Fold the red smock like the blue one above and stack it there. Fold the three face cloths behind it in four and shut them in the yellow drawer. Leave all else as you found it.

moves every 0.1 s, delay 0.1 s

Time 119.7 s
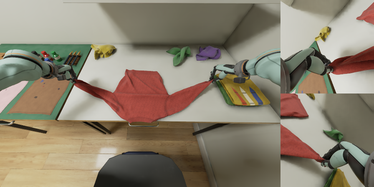C558 R592593329500600500470500596000t510529605i518540605m503542606e631556241 L415592329500600500501500400000t512470605i518458606m503460605e368544247 E500541

hold
hold
Ri495472481
L499499499
hold
Rt509545471
Rm502482489
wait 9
L499496498504500500500
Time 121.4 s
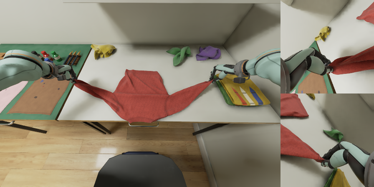C558 R592593329500600500470500595000t510529605i518539605m503543606e631556241 L415592329500600500500500400000t512470605i518458606m503460605e368544247 E500541

L500494498508500500500
L500493498511500500500
L500492498514500500500
L501492498516500500500
L502491498517500500500
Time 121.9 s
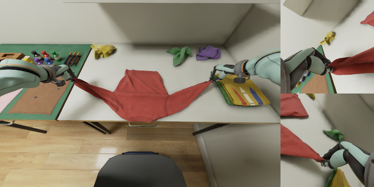C558 R592593329500600500470500595000t510529605i518539605m503543606e631556241 L415589329500598519501519402000t512470605i518457606m503460605e366541242 E500541

L501491498516500500500
L501492498516500500500
L501493498516500500500
L501493498516500500500i495530481
L501493498516500501500
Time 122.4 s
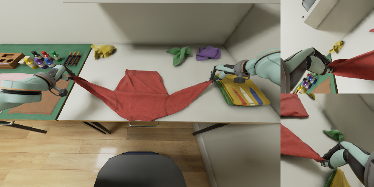C558 R592593329500600500470500595000t510529605i518539605m503543606e631556241 L416585330500588548501548412000t512469605i518457606m503460605e365539236 E500541

L500493498516500501500
L500494498516500500500
L500495499517500500500
L500496499517500500500
L500496499516500500500
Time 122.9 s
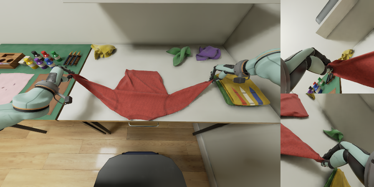C558 R592593329500600500470500595000t510529605i518539605m503543606e631556241 L416582330500569572500572431000t512469605i519457606m503459605e364551231 E500541

L500496499516500500500e505535492
L501496499517500500500e507534494
L501497499517500500500e509535494
L500497499516500500500
L501496499516500501500
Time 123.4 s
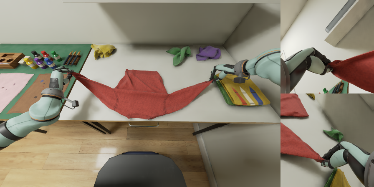C558 R592593329500600500470500595000t510529605i518539605m503543606e631556241 L417580331500544590500590456000t512468604i519457606m503459605e367570226 E500541

L501496499516500501500
L500497499513500500500
L500497499509500500500
L501497499505501500500
hold
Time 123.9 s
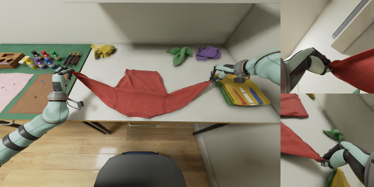C558 R592593329500600500470500595000t510529605i518539605m503543606e631556241 L417578331500522598500598478000t511468604i519457606m503459606e372583224 E500541

hold
hold
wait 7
R499500500 L499502500498500500500
R499503501500499500500 L499507501494500500500
R499505502 L499509501490500500500
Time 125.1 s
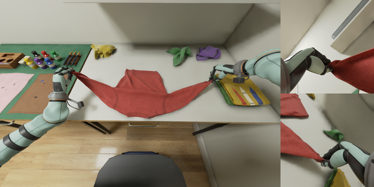C558 R592593330500600499470500595000t510529605i518539605m503543606e631556241 L417579331500525597500597475000t511468604i519457606m503459606e372583224 E500541

R498505502501498500500 L499510501488499500500
R498505502501498500500 L499511501486499500500
R498506503500498500500 L499512502486500500500e493484508
R498506503500498500500 L499512503486500500500e493483510
R497506503500498500500 L499512503486500500500e495484511
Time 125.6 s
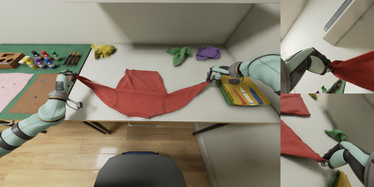C558 R591597332500600500467500594000t510529605i518539605m503543606e630560243 L416587332500547588500588453000t511468604i519457606m503459606e369577226 E500541

R497506503 L499513503486500500500e495483511
R498506503501498500500 L498512504486500500500
R498506503 L498512504486500500500
R498506503500498500500 L499512504486500500500
R498506502 L499511504486500500500
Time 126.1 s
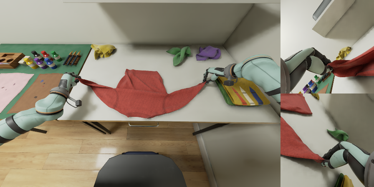C558 R590602334500600500463500593000t510529605i518539605m503543606e628564245 L416595335499569573500573431000t511468604i519457606m503459606e367569231 E500541

R498505502500498500500 L499510503486500500500
R498504502 L499509502489500500500
R499503501 L499507502492500500500
R499501500
hold
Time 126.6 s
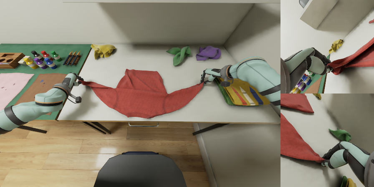C558 R589605335500600500461500592000t510529605i518539605m503543606e627567246 L415602336499582557500557418000t511468604i519457606m503459606e367563237 E500541

hold
Rt509545473i495473482m502483490 Lt508460474i495530481
Rt506533483i497484490m501491493 Lt505471485i497519490m501507495
Rt503507497i500507501m500509499 Lt502496497i499498498m500490499
Rt502487500i500521501m501518499 Lt502515500i500481500m500478501
Rt503484500i500522501m502519500 Lt502519500i499479500m500480500
Rt502481500i499522499m502516500 Lt502521501i499479499m500483500
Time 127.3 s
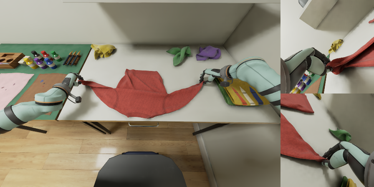C558 R589605335500600500461500592005t511530604i518546606m502550605e627567247 L415602336499582557500557418005t511469603i518452605m503451605e367562238 E500541

Rt501491499i499510499m501507500 Lt500510500i499492499m500494499
Rt500498500i500503500 Lt500502500
Rt500501500i500499500 Li500502500
hold
Ri500499500
hold
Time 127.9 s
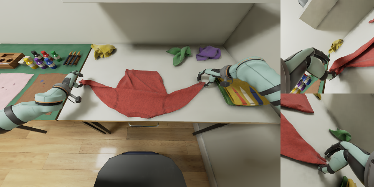C558 R589605335500600500461500592036t513515604i518564605m504564605e627567247 L415602336499582557500557418037t513485604i517436605m503436605e367562238 E500541

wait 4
R500490499 L499492498497500500500
R500481500 L499485498494500500500
R496477500 L501480499491500499500
R491477501 L504479500488501499500
R484480502500501500500 L510481503488503501500
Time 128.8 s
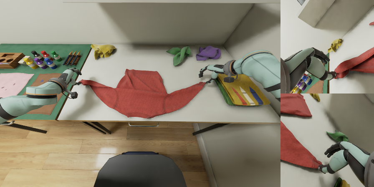C558 R587596336500600500461500592036t513515604i518564605m504564605e627562249 L416595336500589546500546411037t513485604i517436605m503436605e366551241 E500541

R477483503 L515484505488505501500
R472486504500502500500 L520486507489507501500
R469487505501502500500 L523488508489507501500
R467488505501502500500 L525489508489507501500
R467488504500502500500 L526489508490507501500
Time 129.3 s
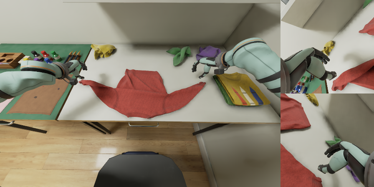C558 R573590339501600500464500593036t513515604i518564605m504564605e624561256 L426589339501596527490527404037t513485604i517436605m503436605e369549250 E500541

R468488504500502500500 L526489508490507501500
R468489504500502500500 L526490508489507501500
R469489504500502500500 L525490508489507502500
R471489504501502501500e481504522 L523490508490507502500
R475491503501502501500 L520491506492506501500
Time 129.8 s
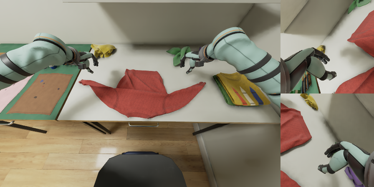C558 R556584341501600500468500595036t513515604i518564605m504564605e616560269 L440584343501600506476506403037t513485604i517436605m503436605e378550266 E500541

R480492502 L517493504495504500500
R489494501 L509495502498502500500
L503497500
L500498499500500500500
hold
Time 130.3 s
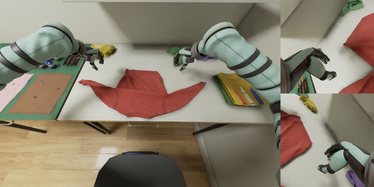C558 R549582343501600501470500595036t513515604i518564605m504564605e610561275 L446582345500600499470499404037t513485604i517436605m503436605e384550274 E500541

R500499499 L500499499
hold
hold
R495501501500501500500t500501500i500499500 L506501502t500499500i500501500m500501500
R491504504500502500500t500511498i500493499m500496499 L512504505500499500500t500489498i500506499m500503499
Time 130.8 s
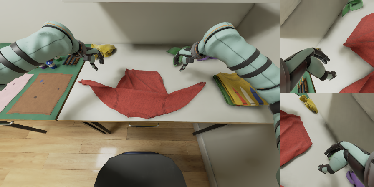C558 R548582343500600501470500595036t513515604i518564605m504564605e610561275 L446582345500600499471499404037t513485604i517436605m503436605e384550274 E500541

R488507507500502500500t500502500i500497500m500498500 L516506507500498500500t500498500i500501500m500502500
R486507508500503500500t500508499i500494499m500497499 L518507509501498500500t500493499i500504500m500503500
R484508508500503500500t501518495i499487497m500493498 L520508510501498500500t502481495i500513498m500508499
R484509508500503500500t500502500i500498500m500499500 L521508510500498500500t500498500i500501500m500501500
R484509509500503500500t500494501i500504501 L522508510501498500500t499506502
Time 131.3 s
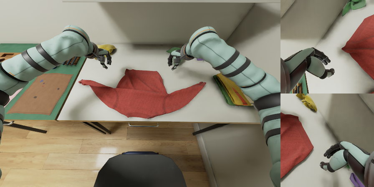C558 R541587347500600500475500597014t513529602i517553604m504558604e604563280 L456587350500600499474499403015t514471602i517446604m503442604e391553281 E500541

R483509509501503500500t499488503 L522509509501498500500t499512503m500497501
R483509509501503500500 L522509509501498500500i500497501
R483508509500504500500 L522508510501498499500
R484509508500504500500i500501500 L521508510501498499500
R485510508501503501500 L521509510501498500500
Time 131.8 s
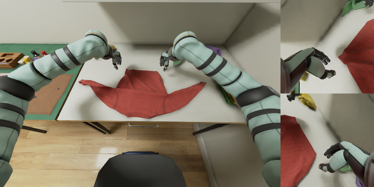C558 R531593353501600499481501598029t512519605i518560605m504560605e594566285 L468593356500600500478500403029t513481605i517440605m503439605e402557288 E500541

R486511507501502501500 L520510509501498500500
R488512506500502500500 L518512508
R490513505 L514514506500499500500
R492514503 L510516504
R495514501 L507516502
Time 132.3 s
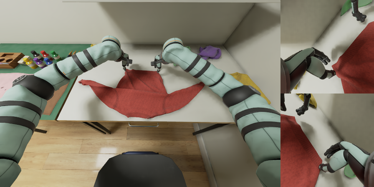C558 R525601357500600499485501599029t512518605i518560605m504561605e586570288 L478601361500600499480499402029t513481605i517440605m503439605e413561292 E500541

R497512501501500500500 L505513501501500500500
R499506500 L503507500
hold
hold
hold
Rt500506500i500495500m500496500 Lt500494500i500506500m500505500
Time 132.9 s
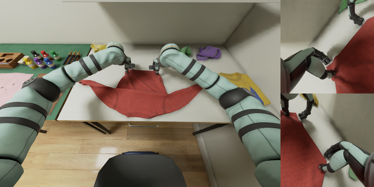C558 R523606358500600500485500599029t512518605i518560605m504561605e584573288 L480606362500600500480500402029t513481605i517440605m503439605e416565293 E500541

hold
Rt500506500i500495500m500496500 Lt500494500i500506500m500505500
Rt500505500i500495500m500496500 Lt500495500i500506500m500505500
Rt500505500i500495500m500496500 Lt500495500i500506500m500505500
Rt500505500i500495500m500496500 Lt500495500i500506500m500505500
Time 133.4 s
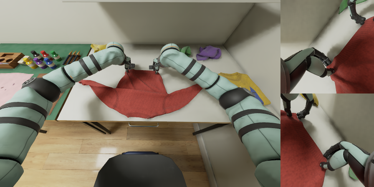C558 R523606358500600500485500599017t513525605i518554605m504555605e584573288 L480606362500600500480500402015t513474605i517448606m503446605e416565292 E500541

Rt500505500i500495500m500496500 Lt500495500i500506500m500505500
Rt500505500i500495500m500496500 Lt500495500i500506500m500505500
Rt500506500i500494500m500496500 Lt500495500i500507500m500506500
Rt500506500i500494500m500495500 Lt500495500i500507499m500506500
Rt500506499i500494499m500495500 Lt500495500i500507498m500506500
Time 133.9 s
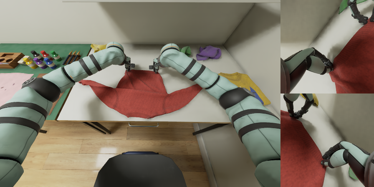C558 R523606358500600500485500599002t513533605i518546606m504549605e584573288 L480606362500600500480500402000t513467605i518457606m503455606e416565292 E500541

Rt500506499i500493498m500495500 Lt500494500m500506500
Rt500506499m500495500 Lt500493499m500506499
Rm500495500 Lt501488496i499507497m500504498
Rm500494500 Lt503470487i497518491m501510495
Rm500494499 Lt506458475i495527483m502513492
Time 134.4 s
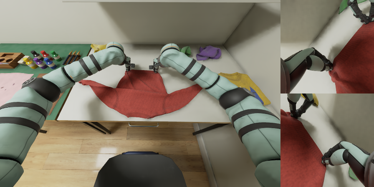C558 R523606358500600500485500599000t512535605i518543605m504544606e584573288 L480606362500600500480500402000t512464605i518458605m503461605e416565293 E500541

Rm500494499 Lt508457471i495530480m502514491
hold
Rt501510496i499495498m500496497 Lt508463473i495526482
Rt503527487i498484492m501492494 Lt508464474
Rt506539475i497475485m501487491
Rt507540473i497472483m502487492
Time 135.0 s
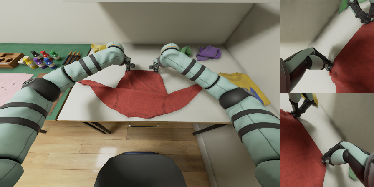C558 R523606358500600500485500599000t512538604i518543605m503538604e584573288 L480606362500600500480500402000t511456603i518462604m503463604e416565292 E500541

Ri497473483m502488492 Li495526482
Rt507534475i497475484
hold
hold
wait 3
Lt508467476
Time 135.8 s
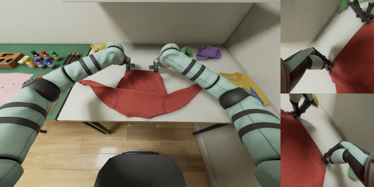C558 R523606358500600500485500599000t512546602i518540605m503537604e584573288 L480606362500600500480500402000t511453602i518463604m503464603e416565292 E500541

Lt508471478m501508495
hold
Rt508528479i497479486m501493496 Lt508472479i496523484
Rt508527479
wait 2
Rm501493495
R499496499 L500496499
R499491499 L499491500
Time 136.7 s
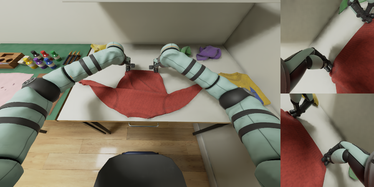C558 R523605358500600500485500599000t511551599i518537603m504533601e584573288 L480606362500600500480500402000t511449600i518464603m504467602e416565293 E500541

R500486499 L498485501
R500483500 L498482501
R500481501501500500500 L498480502501500500500e500488503
R501480502504500501500t507525481 L496479504504500499500
R501480503507500501500t502496502i500499499m499506502 L495479505508500498500
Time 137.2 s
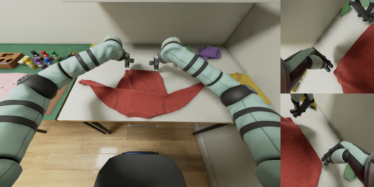C558 R523598359500600501485499599000t511551599i517536603m504532601e585569289 L479598364500600502480502402000t511449600i518464603m504467602e415559293 E500541

R500481503510500501500t502494503i500501499m499507502 L495480505510500498500t502515504i500494502m499491503
R500482503511500502500t501494504i501500499 L494483505510500499500
R501485503509500502500t501499502i500497497m499505502 L495485505508500499500t501514504i501495502m499491503
R501489503506500501500t500496502i500498498m499505502 L497488504506500499500t501505502i500501499m499493503
Rt499487504i500504500m499507503 Lt500506502i501500500m498493503
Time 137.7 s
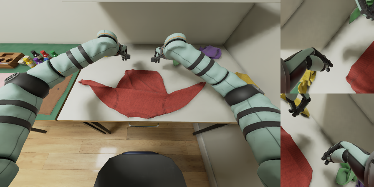C558 R524589362497598518485482597000t512549601i519539603m504536601e587569288 L476589368503598518481518404000t511453600i518460605m504466600e411558292 E500541

R500497499501500500500t499487504i501503501 L499498499t500508504i501499500m498492504
Rt499489504m499506503 Li501498500m498492503
Ri501501501 Li501498500
Rt498490503 Lt499509503i501497500m498493503
Rt498490503 Li501498501
Ri501501501 Li501498501
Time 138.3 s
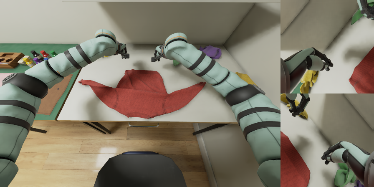C558 R524588362497598519485480597000t512548602i520541603m504537601e587568288 L476588368503598519481520404000t511452601i519461603m503464600e411559292 E500541

Rt497490503
Rt497493503i501500501m499505503 Lt498508503i501498501
R499499498t497492503i501500500 L501499498500501500500t498509503i502498501
R496502497499498500500t497485504i502506501m498511503 L502502496499502500500t498516504i503492502m498488504
R494505497497496499500t497476504i502516502m499521504 L502505494497504501500t497527504i503482503m498478504
R492507496495494498500t497473503i502521501m498521502 L503507493495507501500t497532503i501480501m499475503
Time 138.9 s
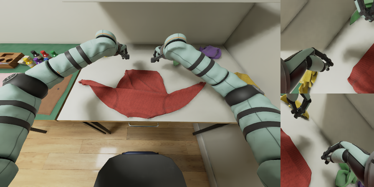C558 R522590362497598517482483597000t512542603i522545604m502543603e586569288 L476590367503598517477517404000t512461603i522454605m502455603e410559292 E500541

R490508495494492498500i501519500m500519501 L504509492494508501500i499481500m500481501
R489509495494492499500t499484500i500511500m501511500 L504510490494508502500t500513500m501490500
R489509495494492499500t500491500i499505500 L504510490493508502500t501505500i498495500m501496501
R489509494494492498500t501494500i498501501m501503501 L504510491493509502500i498499500
R490510495494492498500t502498500i497500501 L504510492494508502500t502500500i498500500
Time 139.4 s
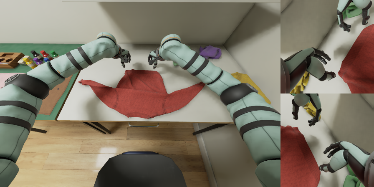C558 R517595359499600506468494595034t510517605i523563605m503563604e583569290 L478595363502600506463506407036t510485604i521436605m502436604e411560292 E500541

R492512496496494499500 L503511493496505501500
R494512496497497500500i497500500 L502512494498503501500
R496512496m500499500 L502512495t501499500
R498512497500499500500t501500499 L502511496i499501500m501501500
R498510497 L501510497
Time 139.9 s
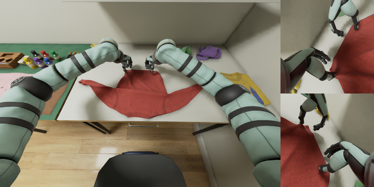C558 R513603357500600500461500592035t511516605i519563605m503563605e580571290 L480603360500600500456500410036t512485604i519436605m503436605e412562291 E500541

R499508497 L501508497t501499500
Rt501500500i499499500m500500501
R500499499 L500499499
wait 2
R500499499
R500500499 L500500499
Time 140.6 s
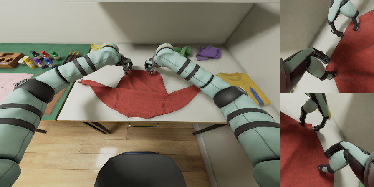C558 R513606357500600500461500592034t513516605i517562605m503563606e580573289 L480606359500600500457500410034t512484604i518437605m504437605e412564291 E500541

R500500499 L500501499
R500500499 L500501499
L500502499m500500501
L500502499
R500500499 Lt501500501
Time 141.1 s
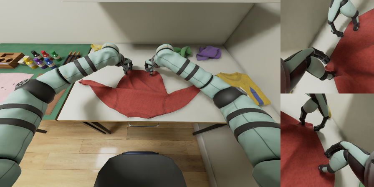C558 R513607357500600500461500592034t513516605i517562605m503563606e580574289 L480607360500600500457500410034t512484604i518437605m504437605e412565291 E500541

Ri501501500
Li499500500
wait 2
Rt500504500i500497500m500495500 Lt501496500i500504500m500505500
Rt500505500i500495500m500494500 Lt500494500i500505500m500506500
R500500499 Lm500506500
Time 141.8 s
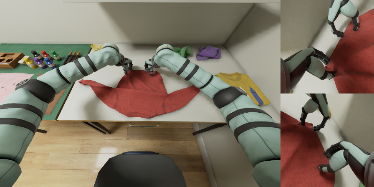C558 R513607357500600500461500592029t512518605i518561605m503560606e579574290 L480607360500600500457500410030t512483605i517440605m504440606e413565292 E500541

R500501500t500505500i500495500m500494500 L500501499t500494500i500505500m500506500
Rt500504500i500495500m500494500 Lt501494500i500505500m500506500
Rt500505500m500494500 Lt501494500i500505500m500506500
Rt500505500i500495500m500494500 Lt501494500i500505500m500506500
Rt500505500i500495500m500494500 Lt501493500i500505500m500506500
